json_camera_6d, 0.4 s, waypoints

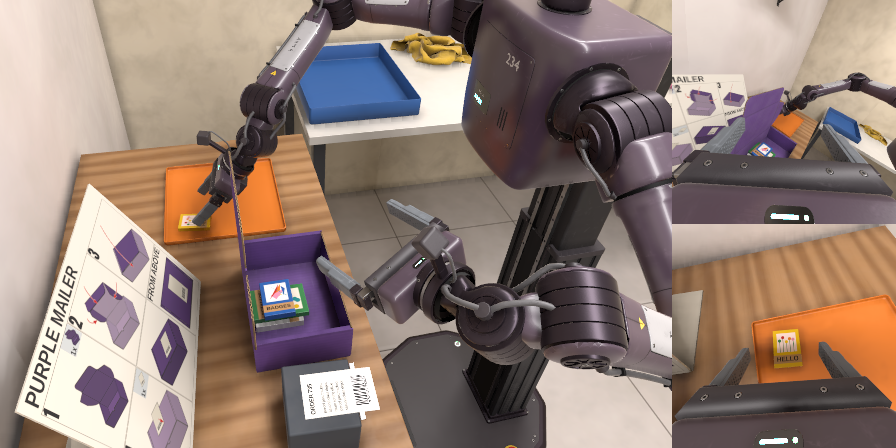R -298 -44 1183, -66 60 45, -9 -66 75, 98. L 33 17 670, -61 -39 69, 74 -59 31, 110. Base. Camera 816, 3 -75 -65
{"right": {"position": [-0.298, -0.044, 1.183], "rotation": [-0.749, -0.454, -0.483, -0.088, -0.655, 0.750], "gripper": 0.098}, "left": {"position": [0.033, 0.017, 0.670], "rotation": [-0.284, -0.702, -0.653, 0.741, -0.593, 0.315], "gripper": 0.110}, "base": [0.000, 0.000, 0.000]}

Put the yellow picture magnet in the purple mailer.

{"right": {"position": [-0.310, -0.027, 1.200], "rotation": [-0.749, -0.453, -0.483, -0.088, -0.655, 0.750], "gripper": 0.090}, "left": {"position": [0.033, 0.017, 0.670], "rotation": [-0.283, -0.703, -0.653, 0.742, -0.592, 0.316], "gripper": 0.110}, "base": [0.000, 0.000, 0.000]}
